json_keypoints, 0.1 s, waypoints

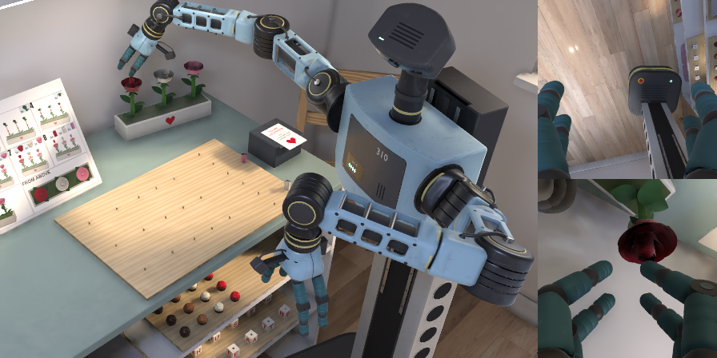R 360 -815 1012, 37 -34 -86, 67 74 0, 24, tips 19 -21 131, 19 19 130, -19 21 132, -19 -21 132. L 446 235 1110, 0 0 -100, 0 -100 0, 112, tips 19 66 131, 19 -66 131, -19 -66 131, -19 66 131. Base. Camera 960 917 2012, -43 -67 -61, -87 49 8
{"right": {"points": [314.7, -774.9, 1115.6, 344.7, -831.6, 1011.9, 374.4, -798.8, 1011.9], "thumb": [18.8, -21.1, 131.1], "index": [18.6, 19.4, 129.9], "middle": [-18.6, 20.5, 131.5], "ring": [-18.6, -20.6, 131.5]}, "left": {"points": [446.7, 235.5, 1229.9, 446.5, 169.5, 1110.0, 446.4, 301.2, 1109.8], "thumb": [18.6, 66.1, 131.0], "index": [18.6, -66.1, 131.0], "middle": [-18.6, -66.1, 131.0], "ring": [-18.6, 66.1, 131.0]}, "base": [0.0, 0.0, 0.000]}

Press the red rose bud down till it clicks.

{"right": {"points": [316.6, -777.1, 1104.9, 345.8, -834.1, 1000.9, 376.6, -799.4, 1000.8], "thumb": [18.8, -21.4, 131.1], "index": [18.6, 21.1, 131.6], "middle": [-18.6, 20.6, 131.4], "ring": [-18.6, -19.7, 131.5]}, "left": {"points": [446.6, 235.4, 1229.9, 446.5, 169.5, 1109.9, 446.4, 301.2, 1109.9]}, "base": [-0.2, -0.1, 0.000]}
